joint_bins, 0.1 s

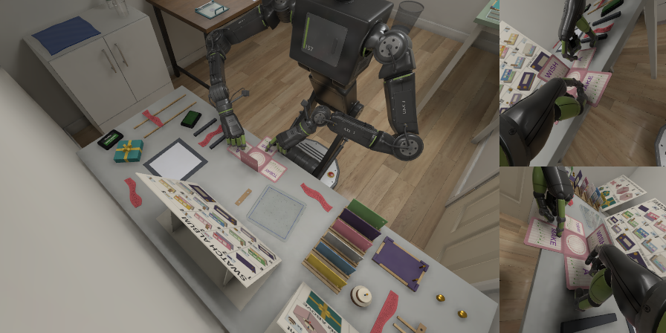R joints 52 43 -70 98 80 -44 -26, 467 -78 14, 6 13 -99, 35 93 14, 35, tips 13 12 110, 16 79 109, 6 44 75, -10 40 66, -22 39 60. L joints 29 43 -65 130 16 -66 44, 362 69 3, 8 -5 -100, -84 54 -10, 0, tips 33 -78 95, 28 -109 122, 5 -40 64, -10 -37 58, -22 -38 54. Torso joints 449. Base. Camera 888 420 838, -38 -39 -84, -70 72 -3

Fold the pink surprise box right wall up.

124 131 133 132 135 135 121 82 128 128 128 128 128 128 128 128 128 128 128 128 128 128 128 128 128 128 128 128 128 128 0 128 128 128 128 128 128 128 128 128 128 128 128 128 128 128 128 128 128 128
